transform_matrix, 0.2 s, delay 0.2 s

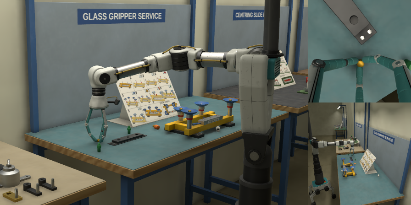R 725 -98 22, 0 0 -100, -4 100 0, 11, tips 0 -9 198, 11 6 200, -12 7 200. Base. Camera -273 1604 618, 39 -90 -21, -92 -40 2
matrix: -0.999 -0.042 -0.002 0.725 -0.042 0.999 -0.001 -0.098 0.002 -0.001 -1.000 0.022; gripper: 0.011; thumb: 0.000 -0.009 0.198; index: 0.011 0.006 0.200; middle: -0.012 0.007 0.200
base: 0.000 0.000 0.000

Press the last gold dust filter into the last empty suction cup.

matrix: -1.000 0.021 -0.001 0.686 0.021 1.000 -0.001 -0.176 0.001 -0.001 -1.000 0.054; gripper: 0.000; thumb: 0.000 -0.005 0.197; index: 0.001 0.003 0.196; middle: -0.002 0.002 0.196
